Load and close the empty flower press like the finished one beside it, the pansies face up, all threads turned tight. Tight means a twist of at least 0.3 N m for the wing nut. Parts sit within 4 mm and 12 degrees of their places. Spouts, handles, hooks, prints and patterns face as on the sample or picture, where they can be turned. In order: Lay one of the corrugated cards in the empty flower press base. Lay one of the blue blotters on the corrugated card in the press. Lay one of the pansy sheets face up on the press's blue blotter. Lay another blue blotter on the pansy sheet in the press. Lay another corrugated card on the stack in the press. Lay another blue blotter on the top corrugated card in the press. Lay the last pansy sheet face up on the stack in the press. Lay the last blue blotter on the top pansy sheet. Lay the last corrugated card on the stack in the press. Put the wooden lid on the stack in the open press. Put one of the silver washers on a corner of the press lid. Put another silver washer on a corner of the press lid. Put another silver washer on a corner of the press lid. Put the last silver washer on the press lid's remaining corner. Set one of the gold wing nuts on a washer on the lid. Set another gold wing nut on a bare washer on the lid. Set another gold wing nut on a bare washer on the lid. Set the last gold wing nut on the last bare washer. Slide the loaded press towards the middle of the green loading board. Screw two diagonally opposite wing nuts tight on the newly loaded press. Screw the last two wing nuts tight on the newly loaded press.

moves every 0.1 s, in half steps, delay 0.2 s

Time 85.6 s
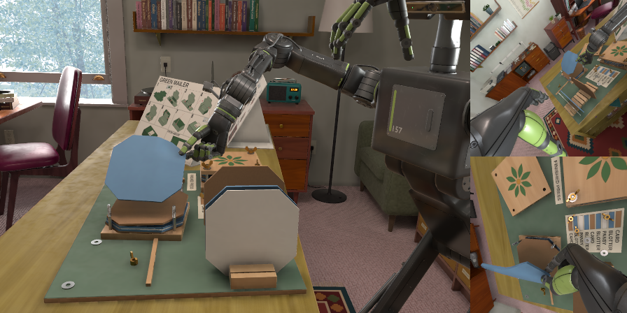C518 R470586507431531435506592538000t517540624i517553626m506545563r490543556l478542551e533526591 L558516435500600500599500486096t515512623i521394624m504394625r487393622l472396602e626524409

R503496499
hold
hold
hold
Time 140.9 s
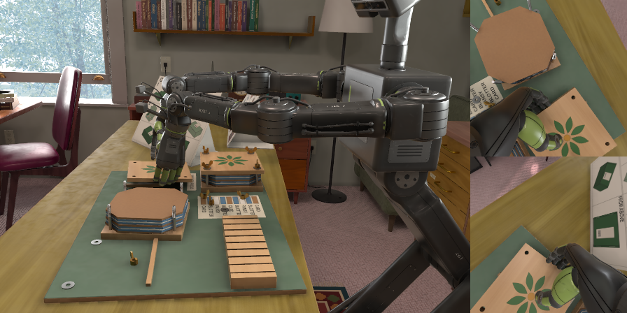C518 R439609581497576435470561573063t515509625i521584625m504590625r488584621l472587609e522554620 L447608545469566569501428569061t515491624i521416625m504413626r488415622l473413609e526558486

Rm501484498
R504500488m501484498r499501500 L505502507m500510499
R504512488m501483498 L505512507m500511499
R505522487m501483498 L504522509
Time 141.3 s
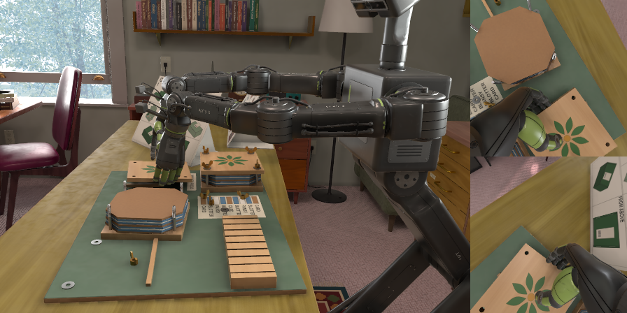C518 R439609581496576435470561573063t515509625i521584625m503589625r488584621l472587609e522554620 L448608545469566569501428570061t515491624i521416625m504413625r488415622l473413609e526558485

R505524487 L504524509
R503516495m501483498 L506516501m500511498
R500504509m500483497 L511504488
R499496511 L511496483m500511498
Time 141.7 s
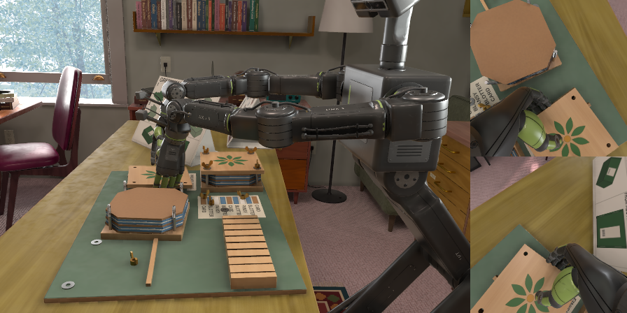C518 R439614582497576435470561573060t515509625i521584625m504584625r487585621l472587609e522557620 L448614545469566569501428569060t515491624i521417625m504415625r488415622l473413609e526561485

Rm500492498 Li500499500m500507499
Rm500508502 Li500498500m500497501
Rm500513503 Li500497500m500492502
Rt500501500r500499500 Lt500499500i500499500r500501500l500501500
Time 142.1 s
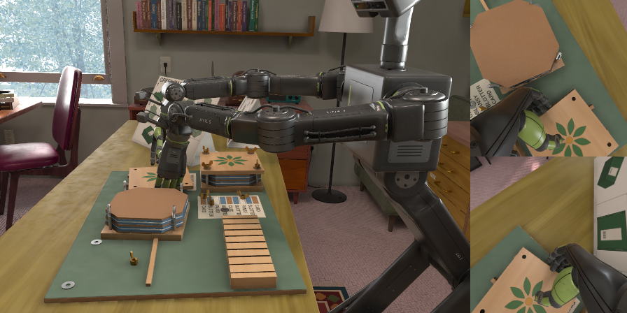C518 R439614583497575434470562573053t515509625i521584625m504571623r487585621l472587609e522557620 L449614543469565570502427569054t515491625i521418625m504425624r488415622l473413609e526561481

R504500500t500497500i500503500m500509500r500503500l500503500 Lt500503500i500496500m500492501r500497500l500497500
R509506500 L505498496m500494500
R509508500 L504500497l500498500
R507508499t500501500i500498500m500499500r500498500l501500500 L504504500t500499500i500501500m500501500r500501500l500501500
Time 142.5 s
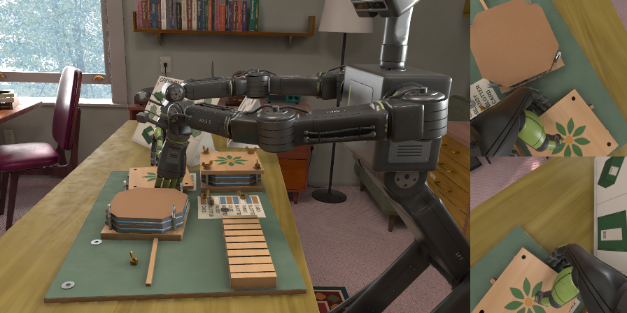C518 R439615584497575434470562572064t515507625i521586625m504586625r487587621l472589609e522558621 L449614543469565570502427568064t515493625i521414625m504414626r488413622l472410609e526562481

R504506497t501505500i500497500l501497500 L504506500t500495500i500503500m500502500r500503500l500503500
R504504497t501515499i499492500m500496500 L503506499t501485499i500508500m500505499
R505500496t500506500i500496500m500498500 L503502499t500494500i500504500m500502500
R504498497t500497500i500501500 Lt500503500i500499500
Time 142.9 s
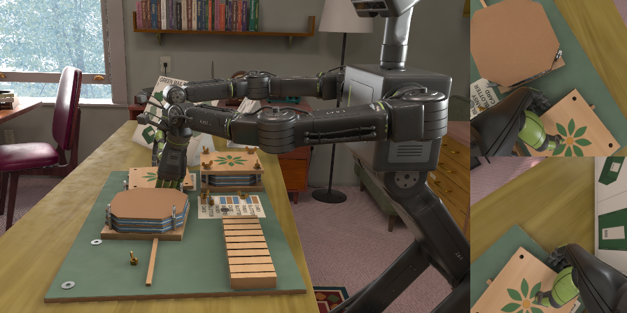C518 R439617584497575434470562572060t515510625i521584625m504585625r487586621l473587609e522558621 L449615543469565570502427568060t515490625i521415625m504415626r488414622l473412609e526562481

Ri500504500m500501500 Lm500499500
hold
hold
hold
